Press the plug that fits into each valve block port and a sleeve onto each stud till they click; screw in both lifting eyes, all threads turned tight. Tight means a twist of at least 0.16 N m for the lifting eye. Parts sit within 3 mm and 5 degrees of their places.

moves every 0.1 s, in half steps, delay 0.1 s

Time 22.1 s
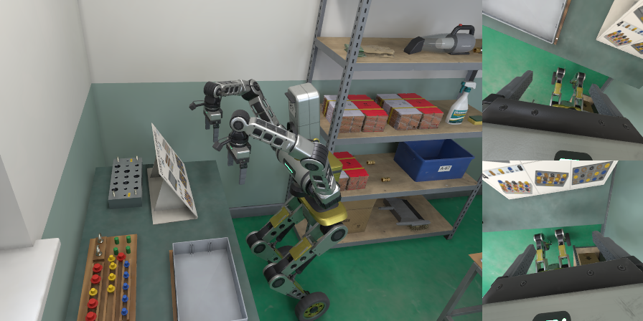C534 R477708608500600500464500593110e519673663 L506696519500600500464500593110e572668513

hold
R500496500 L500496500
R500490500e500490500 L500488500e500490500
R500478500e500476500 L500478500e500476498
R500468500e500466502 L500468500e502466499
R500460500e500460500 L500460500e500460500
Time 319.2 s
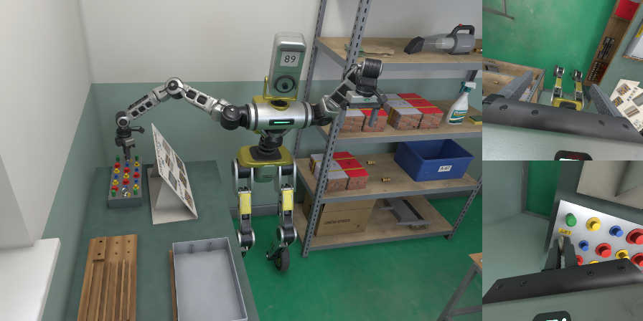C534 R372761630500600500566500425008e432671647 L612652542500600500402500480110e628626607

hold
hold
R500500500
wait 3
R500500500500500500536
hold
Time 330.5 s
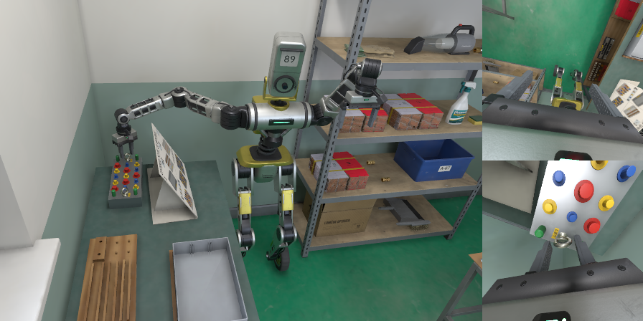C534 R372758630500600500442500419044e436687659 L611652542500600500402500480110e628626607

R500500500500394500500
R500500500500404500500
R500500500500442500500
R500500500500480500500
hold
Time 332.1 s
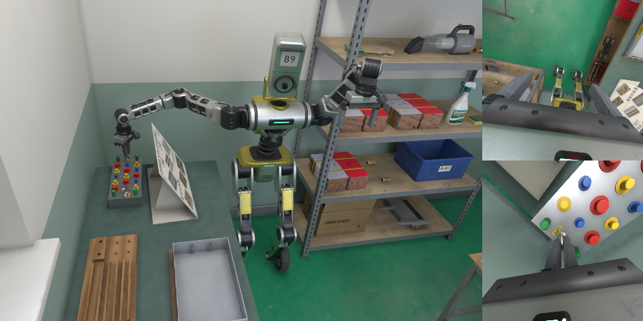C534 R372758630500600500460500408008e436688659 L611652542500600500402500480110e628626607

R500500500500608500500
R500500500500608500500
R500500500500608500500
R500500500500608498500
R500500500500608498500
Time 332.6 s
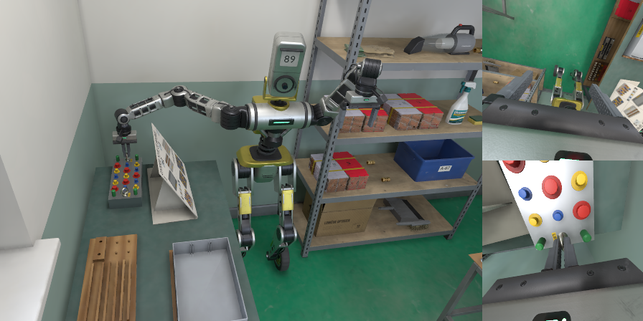C534 R372758630500600500401500486008e436685658 L611652542500600500402500480110e628626607

R502500500500606500500
R502500500500606500500
R502500500500608500500
R502500500500608500500
R502500500500608500500
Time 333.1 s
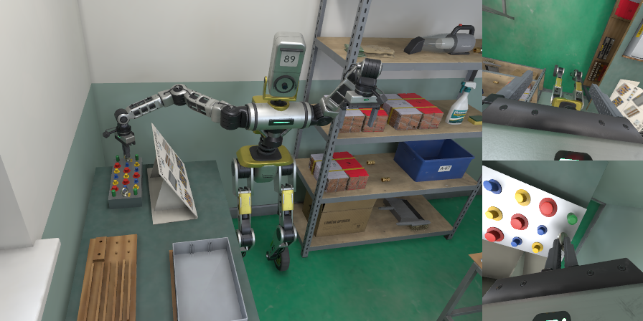C534 R372758630500600500436500577008e436683658 L611652542500600500402500480110e628626607

R502500500500608500500e498484493
R502500500498608500500
R502498500498608500500
R502498499500608500500
R502498499500608500500
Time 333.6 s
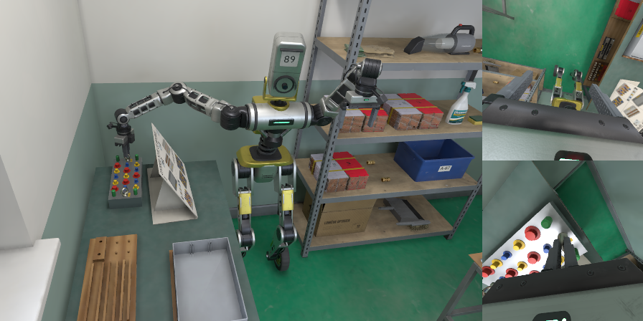C534 R372758630500600500532500595008e435680656 L611652542500600500402500480110e627626607

R502498499500608500500
R502498499500606500500e495478486
R502498499498606500500
R502498499498608500500
R500498498500608500500
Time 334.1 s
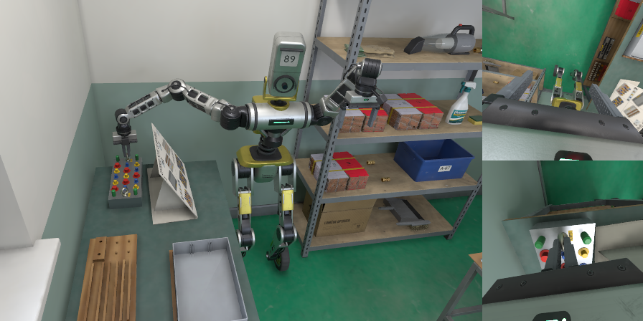C534 R372758630500600500597500523008e434675654 L611652542500600500402500480110e628625607

R500498498500608500500
R500498498498608500500
R500498498500596500500
R500498498500558500500
hold
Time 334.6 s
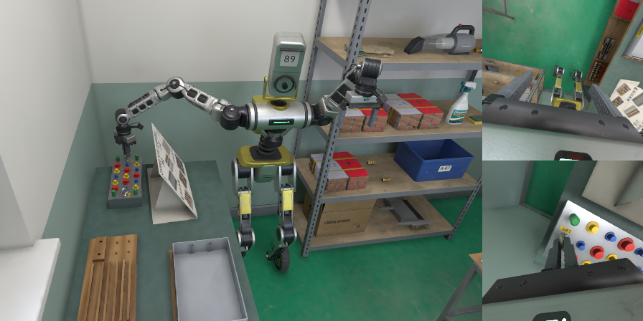C534 R372758630500600500573500431008e433671650 L611652542500600500402500480110e628625607

hold
R500498498500500500536
hold
hold
R500500502
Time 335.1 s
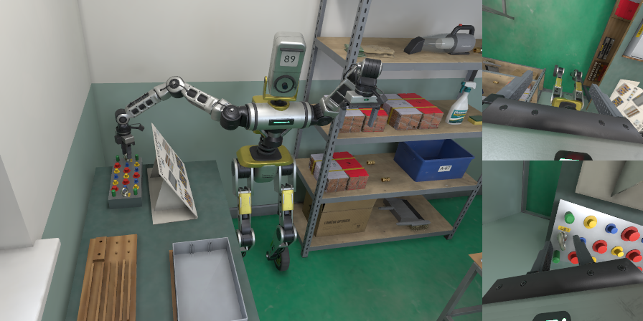C534 R372758629500600500566500425044e433670649 L612652542500600500402500480110e628625607

hold
R500500502500472500500
R500500500500428500500
R500500500500400500500
R500500500500394500500
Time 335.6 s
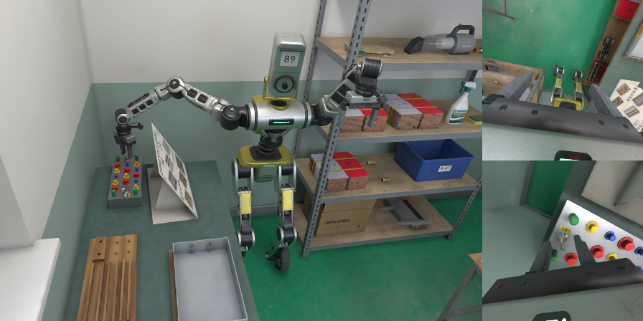C534 R372758630500600500583500444044e434672651 L611652542500600500402500480110e628625607

R500500500500392500500
R500500500500392500500
R500500500500392500500
R500500500500394500500
R500500500500394500500
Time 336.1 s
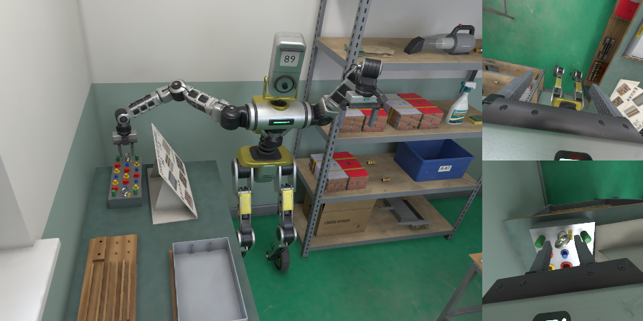C534 R372758630500600500591500542044e435676655 L611652542500600500402500480110e628625607

R500500500500392500500
R500500500500392500500e500506502
R500500500500392500500
R500500500500392500500
R500500500500394500500
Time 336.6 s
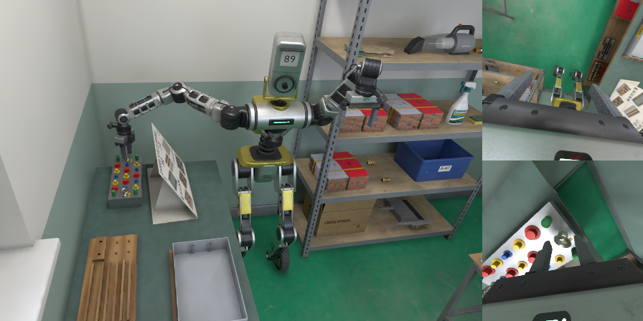C534 R372758630500600500522500597044e435680656 L611652542500600500402500480110e628625607

R500500500500394500500
R500500500502392500500
R500500500502392500500
R500500500500392500500
R500500500500392500500
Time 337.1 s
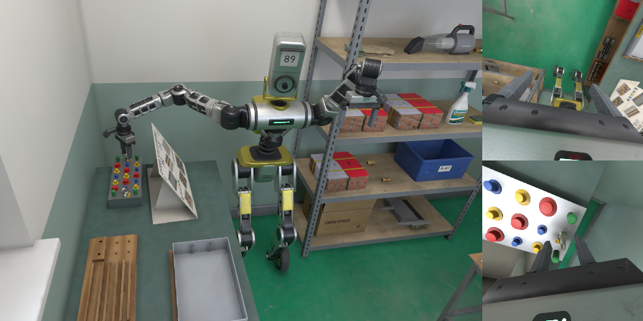C534 R372757630500600500422500563044e436683658 L611652542500600500402500480110e628625607

R500500500500392500500
R500502500500392500500
R500500500500394500500
R500500500500394500500
R500500500500392500500
